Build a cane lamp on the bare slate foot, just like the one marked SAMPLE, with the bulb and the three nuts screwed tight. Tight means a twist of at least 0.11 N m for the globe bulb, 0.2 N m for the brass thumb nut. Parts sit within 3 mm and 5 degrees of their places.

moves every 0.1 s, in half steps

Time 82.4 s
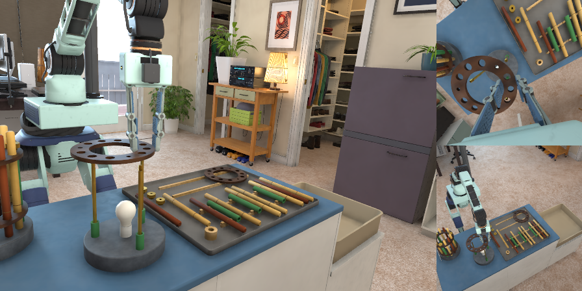C515 R463547413501600501590499544033e411451480

hold
R498498500
hold
hold
hold
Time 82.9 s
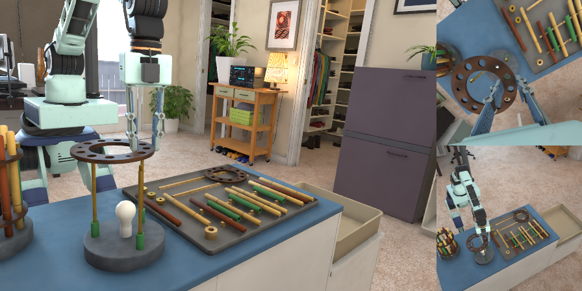C515 R463547413501600500590499544033e411451480

R511502509
R521506516
R524510518500500502500
R519512514
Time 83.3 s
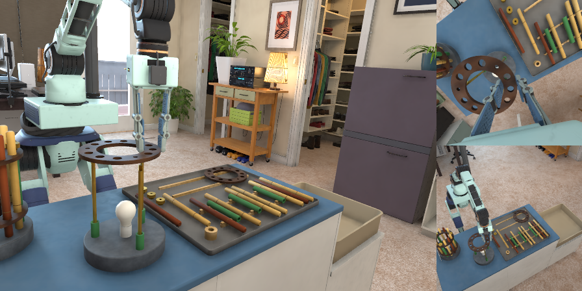C515 R467548416500600500590500544033e413452481

R511508509
hold
hold
hold
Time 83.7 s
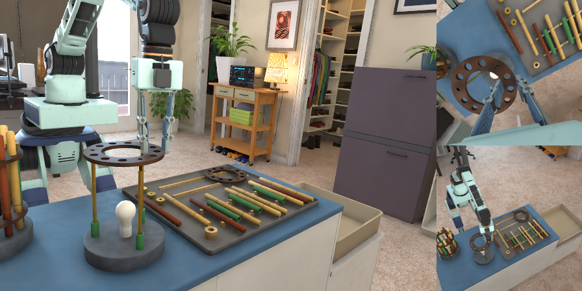C515 R468549417500600501590500544033e414452481

R500502500
R500504498502498500500
R500508498
R498510500
